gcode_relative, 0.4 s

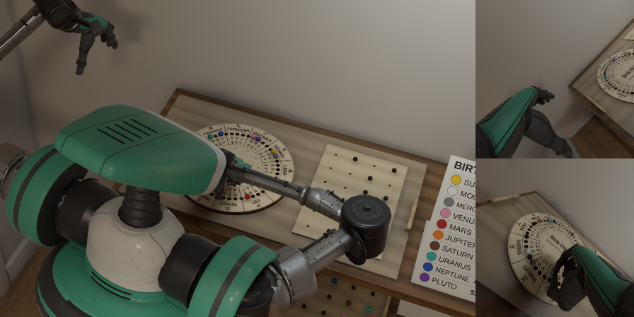R 439 51 41, 0 0 -100, 96 28 0, 0, tips 17 34 107, 19 56 108, 6 44 67, -10 41 60, -22 40 54. L 431 398 286, 0 1 -100, -100 0 0, 96, tips 15 12 123, 21 -106 124, 4 -106 125, -13 -107 122, -28 -104 102. Base. Camera -614 -561 1414, 61 33 -72, 53 -85 5

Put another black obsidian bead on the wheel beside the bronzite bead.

T1 G91 G1 X-4.2 Y6.7 Z-1.3 A-0.2 B0.0 C0.5 S0.0
